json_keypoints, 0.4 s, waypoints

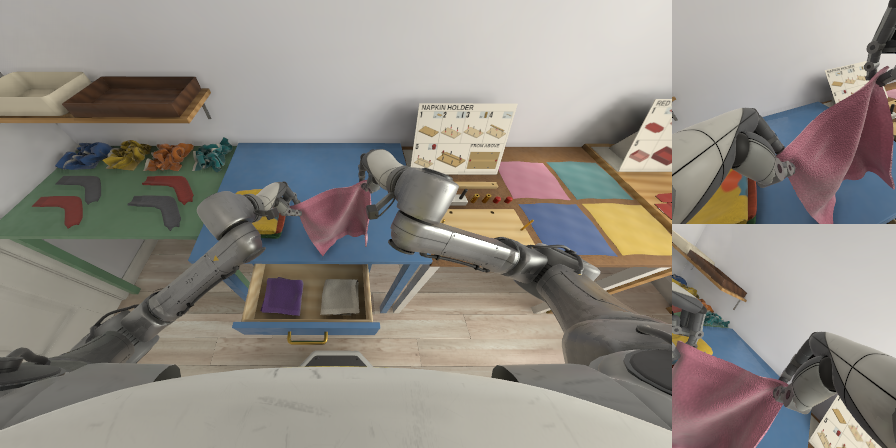R 557 -72 1091, 42 14 -89, 83 32 45, 0, tips 17 42 133, 18 58 134, 7 48 68, -11 47 60. L 540 111 999, 16 -46 -87, -98 3 -19, 0, tips 17 -42 134, 17 -59 135, 7 -48 67, -11 -47 60. Base. Head 0 54. Camera 128 0 1501, 58 0 -81, 0 -100 0
{"right": {"points": [506.7, -89.0, 1198.5, 549.0, -75.0, 1086.7, 565.7, -68.6, 1095.6], "thumb": [17.2, 41.8, 133.3], "index": [17.7, 57.9, 134.4], "middle": [7.0, 48.5, 68.1], "ring": [-10.9, 47.0, 60.1]}, "left": {"points": [521.4, 166.6, 1103.3, 530.4, 111.5, 996.6, 550.0, 110.8, 1000.5], "thumb": [17.2, -42.4, 134.1], "index": [17.5, -59.0, 135.4], "middle": [6.8, -48.5, 67.5], "ring": [-10.8, -47.0, 60.1]}, "base": [0.0, 0.0, 0.000], "head": [0.001, 0.943]}

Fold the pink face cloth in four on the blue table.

{"right": {"points": [497.1, -88.4, 1184.9, 543.2, -78.2, 1074.1, 560.3, -73.8, 1083.5], "thumb": [17.9, 54.9, 128.5], "index": [19.6, 44.4, 128.7], "middle": [7.0, 47.9, 68.3], "ring": [-10.8, 47.1, 60.2]}, "left": {"points": [507.4, 159.4, 1135.9, 533.3, 124.7, 1023.5, 552.2, 123.9, 1029.9], "thumb": [18.2, -58.3, 128.1], "index": [20.5, -42.5, 128.7], "ring": [-10.8, -47.1, 60.2]}, "base": [0.1, 0.0, 0.000]}
